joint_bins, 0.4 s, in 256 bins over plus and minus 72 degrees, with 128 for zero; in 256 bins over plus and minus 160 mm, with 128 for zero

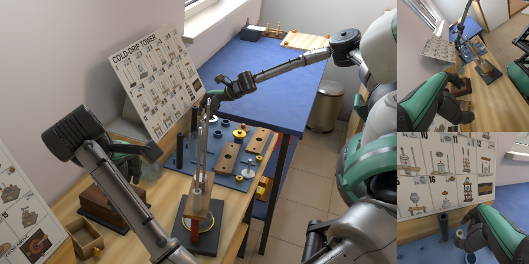R joints 101 68 -122 92 46 -31 106, 600 -379 874, 30 36 -88, 77 -64 0, 21, tips 15 22 124, 15 72 125, 6 44 74, -10 40 66, -21 39 60. L joints 71 60 -38 87 106 -97 -50, 490 298 1100, 0 0 -100, -21 98 0, 66, tips 15 -6 124, 24 -86 125, 6 -87 126, -10 -40 66, -21 -39 60. Torso joints 270. Base. Camera 186 704 1565, 31 -78 -55, -92 -40 4

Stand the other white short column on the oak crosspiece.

122 126 129 125 122 131 134 56 128 128 128 128 128 128 128 128 128 128 128 128 128 128 128 128 128 128 128 128 128 128 174 128 128 128 128 128 128 128 128 128 128 128 128 128 128 128 128 128 128 128
